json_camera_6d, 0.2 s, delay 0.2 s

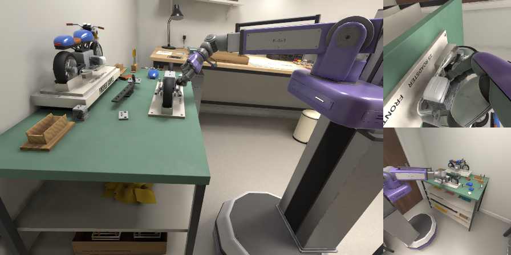R -43 -221 915, -77 56 30, 3 50 -86, 42, tips 14 19 121, 23 76 123, 6 76 122, -9 32 77, -18 32 69. Base. Camera 1201, 11 -87 -48
{"arm": {"position": [-0.043, -0.221, 0.915], "rotation": [0.638, 0.657, 0.402, 0.028, 0.502, -0.864], "gripper": 0.042, "thumb": [0.014, 0.019, 0.121], "index": [0.023, 0.076, 0.123], "middle": [0.006, 0.076, 0.122], "ring": [-0.009, 0.032, 0.077], "little": [-0.018, 0.032, 0.069]}, "base": [0.000, 0.000, 0.000]}

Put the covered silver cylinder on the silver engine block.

{"arm": {"position": [-0.021, -0.240, 0.902], "rotation": [0.650, 0.657, 0.383, 0.016, 0.492, -0.870], "gripper": 0.049, "thumb": [0.016, 0.015, 0.122], "index": [0.023, 0.078, 0.123], "middle": [0.006, 0.078, 0.122], "ring": [-0.009, 0.032, 0.077], "little": [-0.018, 0.032, 0.070]}, "base": [0.000, 0.000, 0.000]}
